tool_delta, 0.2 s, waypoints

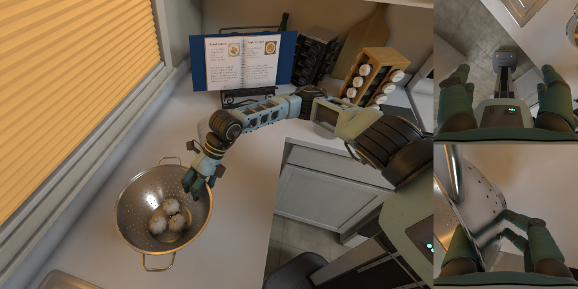R -50 582 315, -38 82 -43, 58 57 58, 0, tips 18 -12 127, 19 1 128, -19 1 129, -19 -11 128. L 161 270 -49, 0 100 0, -46 0 89, 112, tips 19 66 131, 19 -66 131, -19 -66 131, -19 66 131. Camera 723, 2 76 65, 100 -3 0

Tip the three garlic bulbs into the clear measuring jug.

R476510440503497523500t500513494i500470474m500469473r500525486 L500500500500500500500
